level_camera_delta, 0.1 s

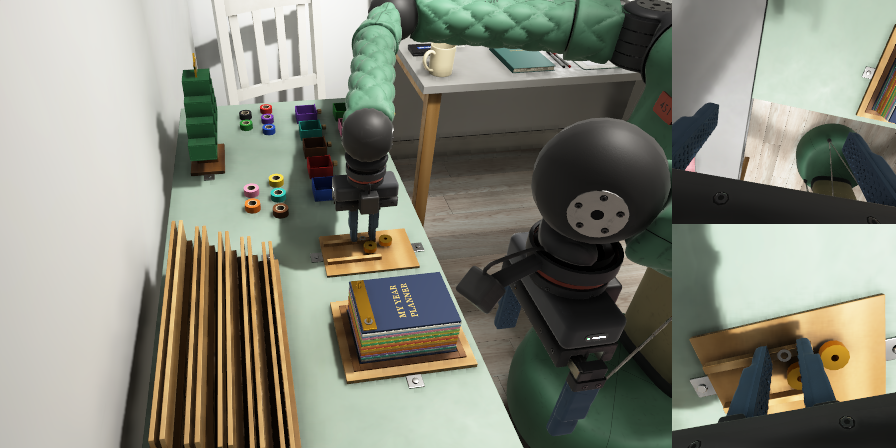R 57 665 810, 0 100 0, 99 0 16, 24. L 188 428 328, 1 100 0, -16 0 99, 110. Camera 684, 1 62 78, 100 -1 0

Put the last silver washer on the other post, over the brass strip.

R499500501500500500476 L500500500
